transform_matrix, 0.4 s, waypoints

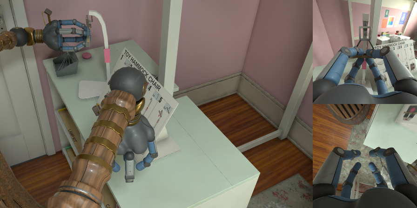R 450 -57 292, -1 0 -100, 99 16 -1, 43, tips 0 -31 178, 31 0 179, 0 31 179, -31 0 179. L 207 633 299, 99 15 1, 9 -68 72, 16, tips 0 18 178, 18 1 178, -1 -18 178, -18 -1 178. Base. Camera 512 -660 1038, 1 76 -65, 100 3 5
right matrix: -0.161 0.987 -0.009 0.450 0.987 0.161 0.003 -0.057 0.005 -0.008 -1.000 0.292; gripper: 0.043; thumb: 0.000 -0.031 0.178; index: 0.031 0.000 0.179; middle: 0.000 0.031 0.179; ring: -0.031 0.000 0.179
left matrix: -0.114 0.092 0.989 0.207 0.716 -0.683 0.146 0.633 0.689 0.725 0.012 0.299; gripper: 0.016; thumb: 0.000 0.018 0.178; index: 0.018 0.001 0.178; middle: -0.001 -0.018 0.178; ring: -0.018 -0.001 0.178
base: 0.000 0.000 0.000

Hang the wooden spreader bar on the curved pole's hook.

right gripper: 0.042
left matrix: -0.119 0.097 0.988 0.224 0.711 -0.686 0.153 0.634 0.693 0.721 0.013 0.293; gripper: 0.001; thumb: -0.001 0.012 0.175; index: 0.011 -0.005 0.174; middle: 0.005 -0.011 0.174; ring: -0.010 0.006 0.174
